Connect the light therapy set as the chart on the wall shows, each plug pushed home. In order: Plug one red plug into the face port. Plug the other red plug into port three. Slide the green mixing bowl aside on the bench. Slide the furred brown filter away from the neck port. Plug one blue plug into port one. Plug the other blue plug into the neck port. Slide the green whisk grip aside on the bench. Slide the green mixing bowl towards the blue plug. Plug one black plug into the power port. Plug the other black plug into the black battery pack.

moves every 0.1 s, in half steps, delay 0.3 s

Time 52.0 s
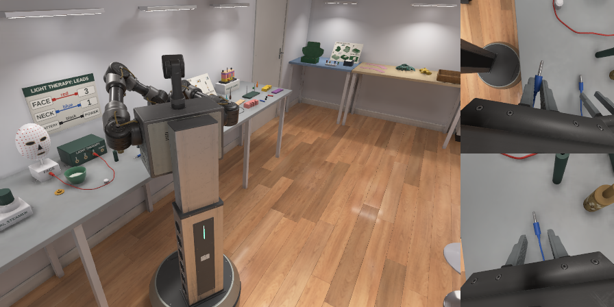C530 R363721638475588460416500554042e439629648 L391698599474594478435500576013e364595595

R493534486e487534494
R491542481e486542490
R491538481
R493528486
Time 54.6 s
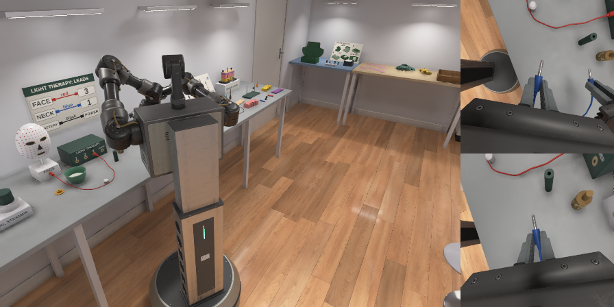C530 R363703638474591468427503568014e442617648 L385687602473596488460500592013e358584587

R518430519505536491500 L477458508502530499500e486464461
R521430520506536491500 L477458508504530501500
R530434520506538493500 L475460508504530501500
R534434522505538495500 L475460510504530501500
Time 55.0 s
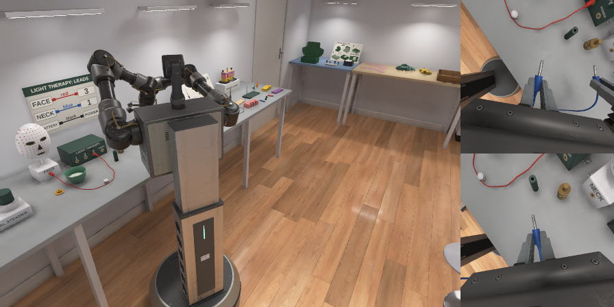C530 R366689642473594478448505585014e447606648 L380679604474596496481499598013e354577579

R539438523505538495500 L475458510502530501500
R545442525505538495500 L475460510504530501500
R549448524505538497500 L475460510503530503500
R553450525504538499500 L472460511503530503500
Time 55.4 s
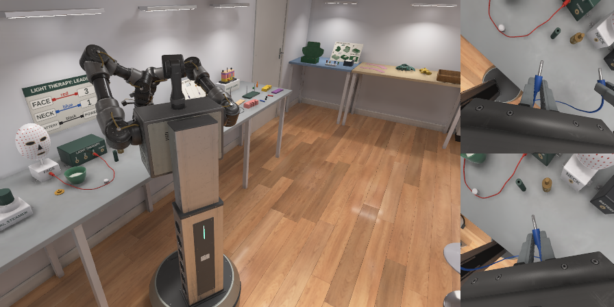C530 R371675646473596489473504596014e453596648 L375670605473596504502496600013e350571571

R557456526504538499500 L472462511503530503500
R561460527504538499500 L472464511503530505500
R564464526506538502500 L470464511503530505500e486484461
R566466524506538502500 L468464510503530505500
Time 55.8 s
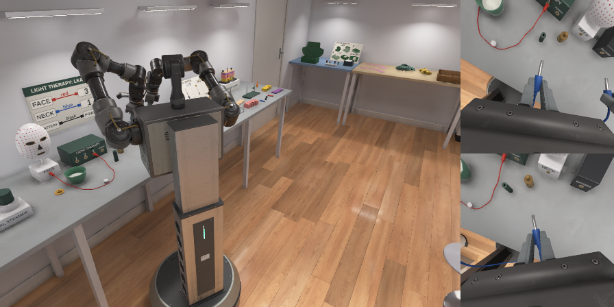C530 R381664651473596500500500600014e462588649 L369662608474596512524495597013e346567563

R568470525505538504500 L468464510505528505500
R568470525505538504500 L466466511504528507500
R567472527505538504500 L465468513504530507500
R566472524505538505500e557474495 L465472513504530507500
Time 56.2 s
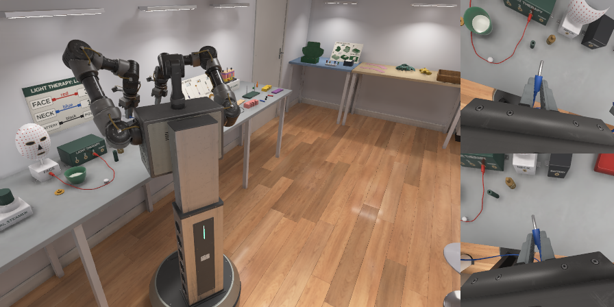C530 R394656656473596511527497596014e474583651 L363655610475595519544494590013e342564555

R567470527504538507500e562464484 L461472512504530507500
R568470525504536507500e563464482 L459474512504528509500
R568470523506536508500e562474486 L459474512504528509500
R568472525506536510500e561472481 L461474512504528509500
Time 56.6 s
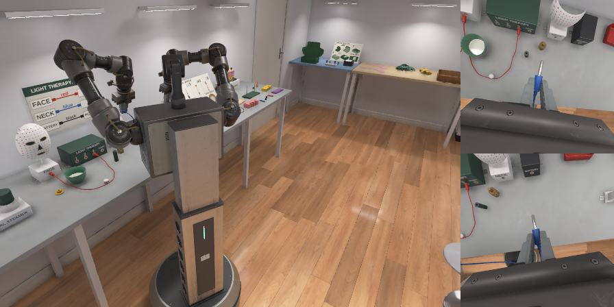C530 R406651660474595520549495587014e486579651 L357649612475593526560494580013e337564548

R567472527506536510500e560472477 L463476513504528509500
R566470524506536510500e560478479 L466478511504524509500
R559474520506532510500e551490487 L471482509502520509500
R543482516504524507500e538494492 L477484508502516507500
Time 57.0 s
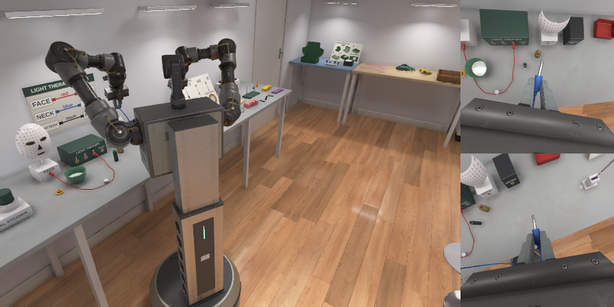C530 R420645665475592530570496571014e499572648 L349644615476591534575496566013e332565542

R526490509503514505500 L484490506503512505500
R511496505
R502498501
hold
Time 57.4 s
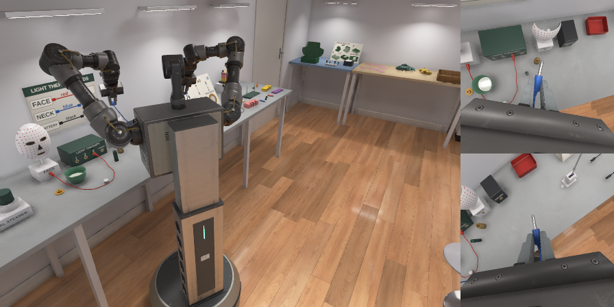C530 R433639670476588540586500552014e510570645 L342639617476589540586500551013e329566537

hold
hold
hold
B500500504
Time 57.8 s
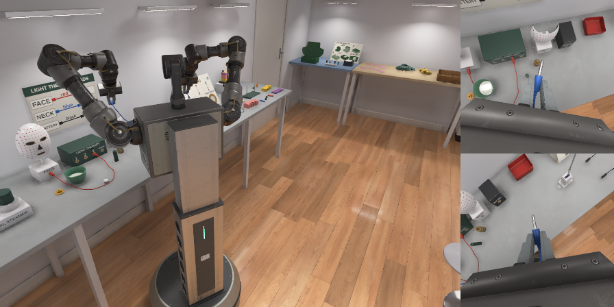C530 R435639671477588541587500549014e511569644 L341639618476588541587500549013e328566537

B500500515
B500500532
R496500499 L497500497 B500500548
L495500495 B500500559
R495498496 L495500495 B500500567
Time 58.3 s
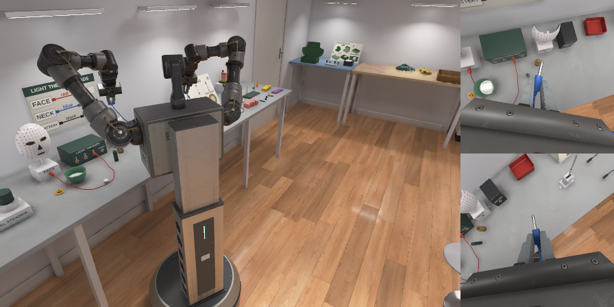C530 R433639670476588541586500551014e509569645 L340639616475588541586501551013e328566535

R497498497 B500500569
B500500568
B500500560
B500500548
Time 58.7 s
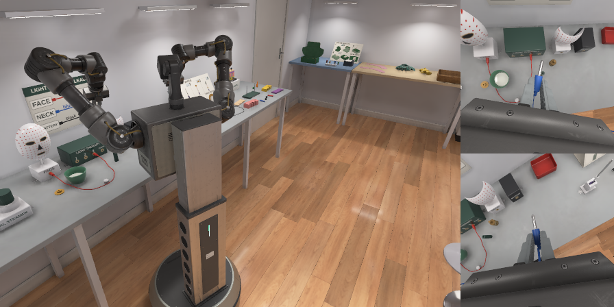C530 R409639665470588536577500564014e489569653 L327639596469588536577500564013e328566514

R504500501 B500500534
L501498502498500499500 B500500516
R505500504 L503498505
R505500505
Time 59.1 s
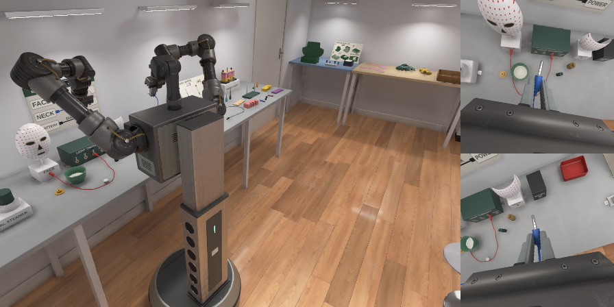C530 R387639655464588531565500576014e466569657 L317639574464588531565500576013e333566491

hold
L500500500
hold
hold
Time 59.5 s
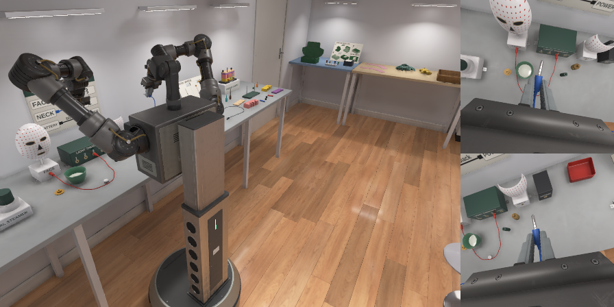C530 R382639653463588529561500579014e463569658 L316638568463588528562501579013e335566488

hold
hold
R492518498 L502518507
R481538495500498500500 L503538513499498498500
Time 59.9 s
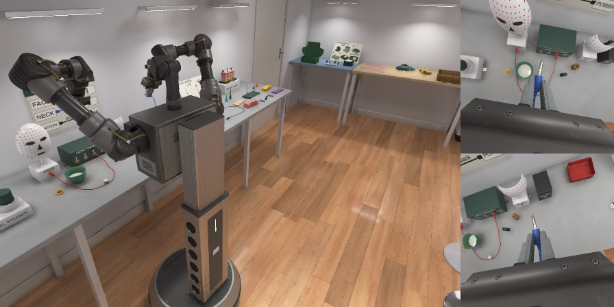C530 R382639653463588529561500579014e463569658 L316639568463588529562501579013e335566489

R465566491 L504568524497496495500
R453586489500496500500 L506588533496496493500
R447598490500496500500 L507602537496496493500e471540569
R445602489500496500500 L504606538495496495500e472546573
